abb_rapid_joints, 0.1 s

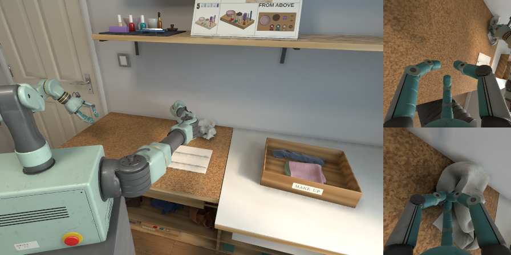R joints 86 40 -93 47 -145 73 -64, 731 -536 20, 46 -47 -76, -53 -83 19, 0, tips 0 -10 144, 5 3 142, -6 5 143. L joints 100 26 -86 71 -88 79 -44, 634 32 173, 17 -59 -79, 36 -71 61, 30, tips 0 23 147, 20 -12 147, -20 -11 147. Torso joints 223. Base. Camera -455 -295 666, 86 -16 -47, -18 -98 1
T_ROB_R: MoveAbsJ [86.5,39.9,-92.9,46.8,-144.9,72.6,-63.6], vmax, fine, tool0;
T_ROB_R: g_MoveTo 0.0;
T_ROB_R: Set_thumb [0.0,-10.0,144.5];
T_ROB_R: Set_index [4.8,3.5,142.3];
T_ROB_R: Set_middle [-6.5,4.5,143.1];
T_ROB_L: MoveAbsJ [100.0,25.7,-86.5,70.8,-88.2,78.9,-44.3], vmax, fine, tool0;
T_ROB_L: g_MoveTo 30.3;
T_ROB_L: Set_thumb [0.0,23.1,146.7];
T_ROB_L: Set_index [20.0,-11.6,146.9];
T_ROB_L: Set_middle [-20.2,-11.5,146.8];
Set_torso [223.1];
Set_base [0.0,0.0,0.0];

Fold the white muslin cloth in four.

T_ROB_R: Set_thumb [0.0,-1.9,140.9];
T_ROB_R: Set_index [-1.2,-0.5,139.3];
T_ROB_R: Set_middle [1.0,-0.5,138.2];
T_ROB_L: g_MoveTo 32.1;
T_ROB_L: Set_thumb [0.0,24.1,146.7];
T_ROB_L: Set_index [20.5,-12.4,146.8];
T_ROB_L: Set_middle [-21.2,-12.5,146.8];
Set_base [0.0,0.1,0.0];
